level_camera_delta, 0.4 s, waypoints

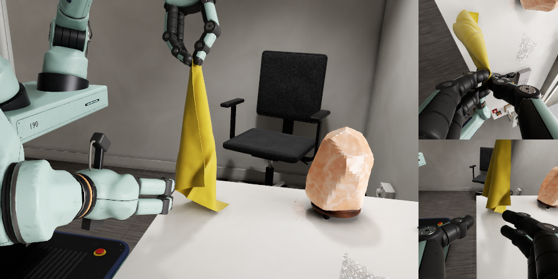R -110 282 601, 32 34 88, 94 0 -34, 48, tips 0 -36 176, 15 34 178, -15 34 178. L -30 63 763, 9 86 -51, 90 -29 -32, 0, tips 0 7 178, 15 -8 179, -15 -7 179. Camera 1138, 1 30 95, 100 -2 0

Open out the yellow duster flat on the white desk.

R500500499500500500501t500499500i500500500m500500500 L500501500t500487494i500510496m500509496
